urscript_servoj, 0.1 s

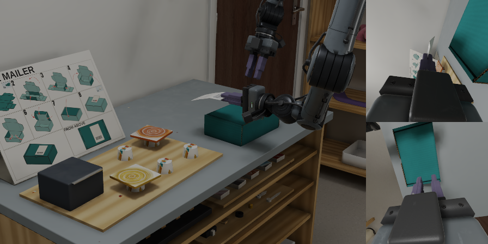R joints 62 17 -88 73 -56 -7 47, 495 27 1010, 0 42 -91, 100 0 0, 24. L joints -3 31 -61 83 63 2 -53, 451 231 992, 100 3 -4, -4 0 -100, 0. Torso joints 738. Base. Camera -529 1560 1548, 61 -70 -36, -75 -66 1
servoj([1.0815, 0.2952, -1.5310, 1.2711, -0.9760, -0.1293, 0.8245]) # right
rq_move(190) # right
servoj([-0.0470, 0.5365, -1.0672, 1.4490, 1.0969, 0.0418, -0.9242]) # left
rq_move(254) # left
set_torso([0.738])
set_base([0.000, 0.000, 0.0000])

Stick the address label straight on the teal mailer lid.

servoj([1.0813, 0.2959, -1.5310, 1.2723, -0.9756, -0.1296, 0.8247]) # right
servoj([-0.0577, 0.4494, -1.0987, 1.4668, 1.1024, 0.0032, -1.0309]) # left
rq_move(255) # left
